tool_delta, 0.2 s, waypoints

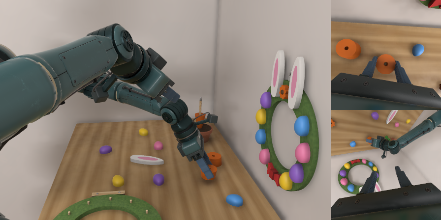R -2 184 656, 42 54 73, -65 -39 65, 51. L 128 480 823, 50 87 -5, -10 -1 -100, 48. Base. Camera 1317, 0 33 94, 100 0 0

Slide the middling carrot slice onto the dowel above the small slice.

R500500500500500500500 L516492467501500498495 B500500500
